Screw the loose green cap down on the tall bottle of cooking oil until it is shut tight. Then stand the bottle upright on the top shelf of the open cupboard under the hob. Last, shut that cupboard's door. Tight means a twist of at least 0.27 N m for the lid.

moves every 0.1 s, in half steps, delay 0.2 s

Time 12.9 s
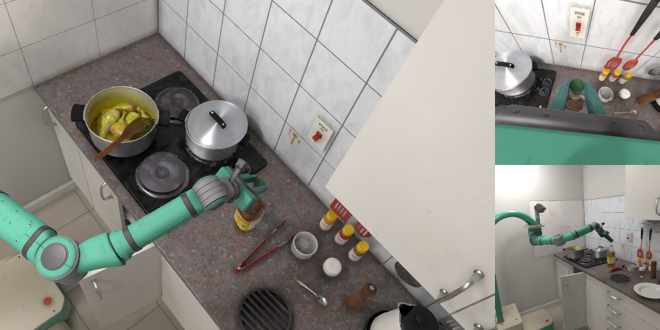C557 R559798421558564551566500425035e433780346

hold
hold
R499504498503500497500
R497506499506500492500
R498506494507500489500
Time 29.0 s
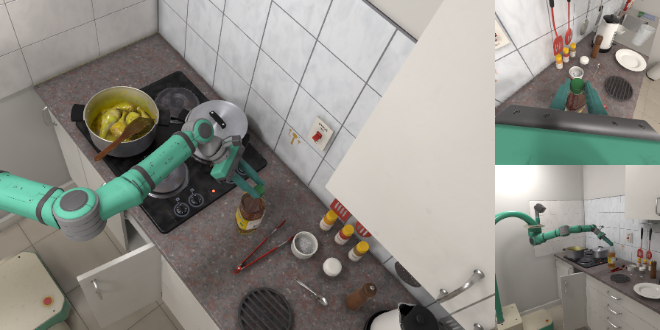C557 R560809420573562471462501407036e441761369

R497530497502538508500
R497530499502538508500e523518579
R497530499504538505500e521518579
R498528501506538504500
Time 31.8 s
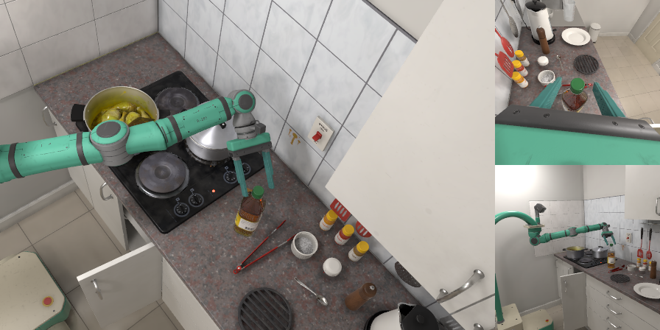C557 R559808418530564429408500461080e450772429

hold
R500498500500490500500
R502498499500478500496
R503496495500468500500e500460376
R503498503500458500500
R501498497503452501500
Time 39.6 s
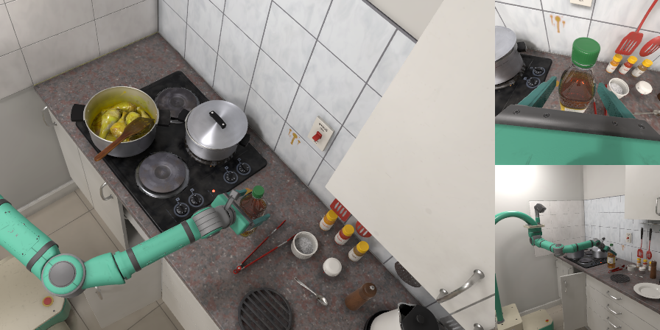C557 R562838422560558555568500427104e431804344

R501532502
R501516502
R501504502500500500500
hold
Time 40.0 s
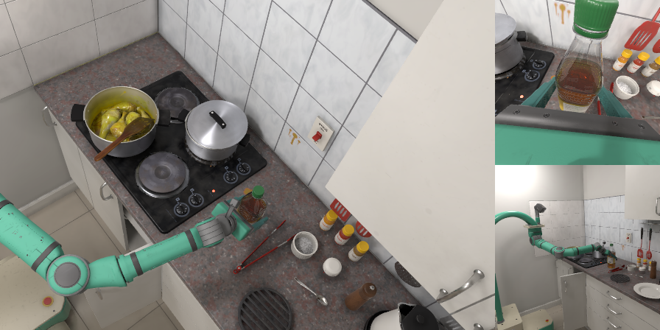C557 R563847423557557559571500430097e432812347

R500500500500500500487
hold
R500498500
hold
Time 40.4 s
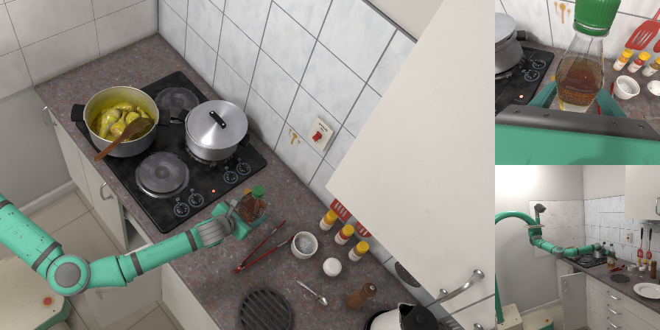C557 R563847423557557559572500430084e432812348

R500498500500500500491
R500500500
R500500500500500500490
hold
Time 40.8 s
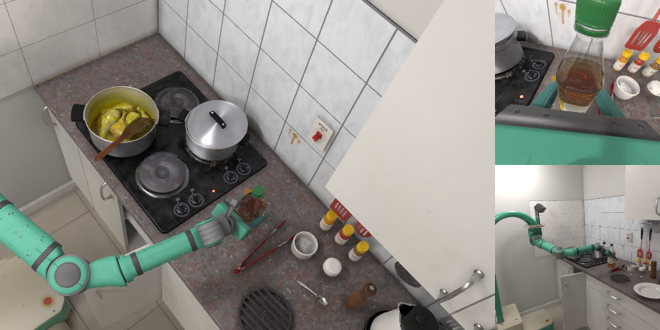C557 R563847423557557559572500430078e432812348

hold
hold
R500484500500500500492
R497466499
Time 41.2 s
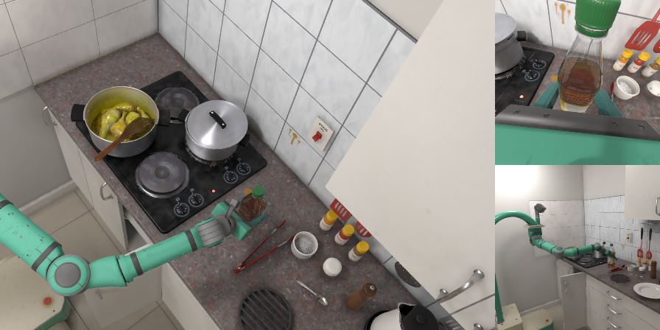C557 R563847423557557559572500430073e432812347

R494444500e498468488
R482436497500498500500e494464481
R459444496499494498500e478476465
R437462493499494498500e463490451
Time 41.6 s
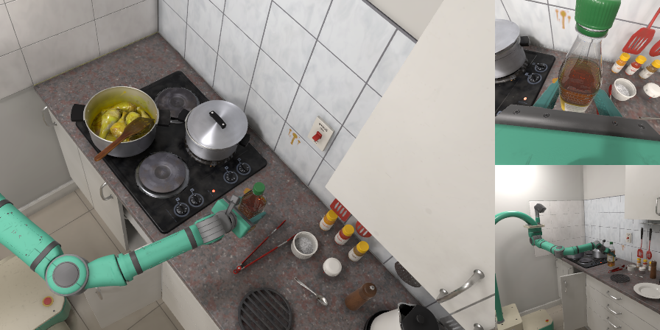C557 R562842423557558559572500430072e432809346

R415480492502492499500e447504439
R399492493502488499500e437512436
R392498491502488499500e434516437
R390498491500488500500e431516442
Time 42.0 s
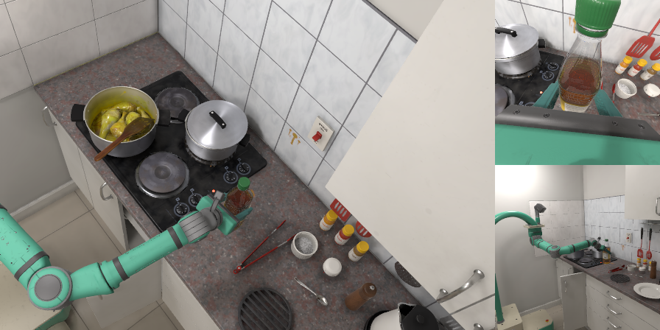C557 R546833421554558561575500434072e424806336

R390498491500488500500e430516447
R391498493500488500500e430516451
R390500491500488500500e429518456
R392498491503488501500e428518460
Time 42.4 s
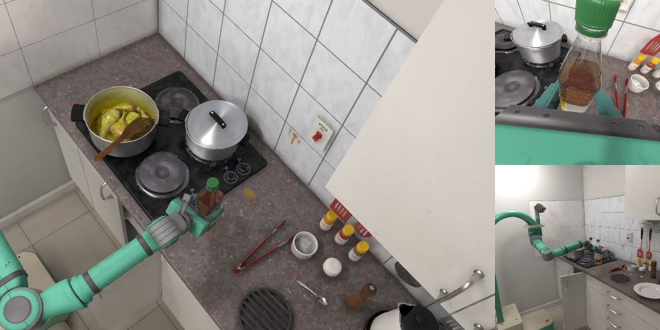C557 R525834420550558565580499440072e409809323

R392498491503488501500e427518463
R390498491500488500500e424518468
R390498491500488500500e423518470
R390498491502488499500e422518473
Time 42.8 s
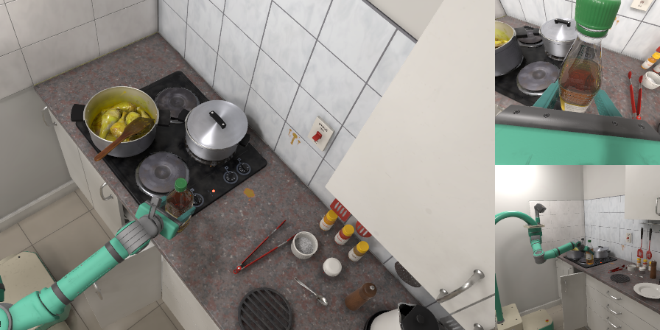C557 R499834418543558569585500447072e393813314

R393500493502488499500e419518478
R393500493500488500500e420518482
R390498491500488500500e417520485
R390500491500488500500e412520488
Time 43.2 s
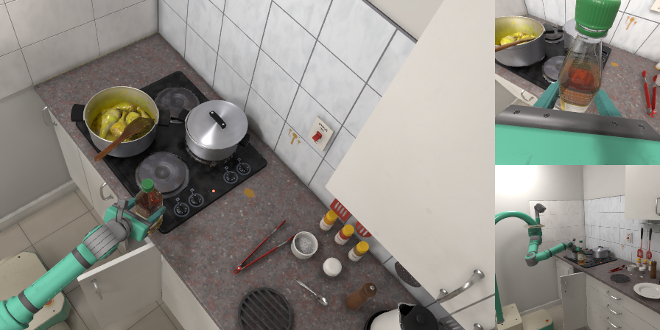C557 R475835416538557573589500454072e375816308

R395514494502490499500e410528493
R405532499e410536502
R428560504501502502500e420548511
R453582511501508502500e432556518
